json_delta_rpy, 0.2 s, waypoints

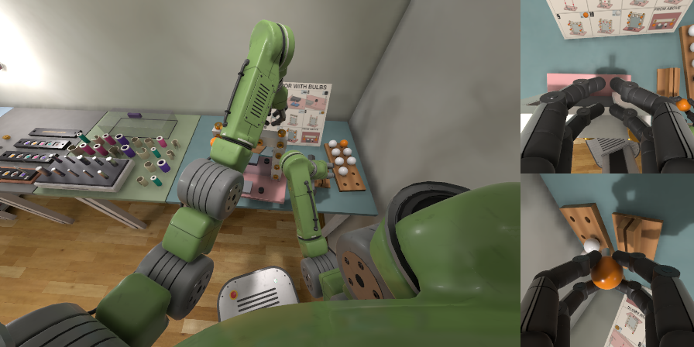R 424 -378 896, 21 -70 -68, 47 68 -56, 11, tips 19 -13 145, 18 13 145, -18 14 145, -18 -14 145. L 572 -192 1090, 31 -15 -94, -43 -90 0, 4, tips 19 10 146, 18 -10 146, -18 -11 147, -18 11 146. Base. Camera 103 -21 1470, 55 -15 -82, -27 -96 0

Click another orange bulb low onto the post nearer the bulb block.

{"right": {"position": {"x": 0.9, "y": 80.0, "z": 8.8}, "rotation": {"roll": -8.7, "pitch": 21.1, "yaw": 32.2}, "grip": 0.00, "thumb": {"thumb_x": -1.0, "thumb_y": 12.3, "thumb_z": -5.3}, "index": {"index_x": 1.0, "index_y": -18.1, "index_z": -8.0}, "middle": {"middle_x": 1.0, "middle_y": -17.3, "middle_z": -7.3}, "ring": {"ring_x": 1.0, "ring_y": 17.9, "ring_z": -8.0}}, "left": {"position": {"x": -0.3, "y": 0.0, "z": 0.1}, "rotation": {"roll": -0.5, "pitch": 0.3, "yaw": 0.3}, "grip": 0.04, "thumb": {"thumb_x": 0.0, "thumb_y": 0.1, "thumb_z": 0.0}, "index": {"index_x": 0.0, "index_y": -0.2, "index_z": -0.2}, "middle": {"middle_x": 0.0, "middle_y": -0.8, "middle_z": -0.4}, "ring": {"ring_x": 0.0, "ring_y": 0.5, "ring_z": 0.6}}, "base": {"forward": -0.1, "left": 0.1, "turn_left": 0.0}}
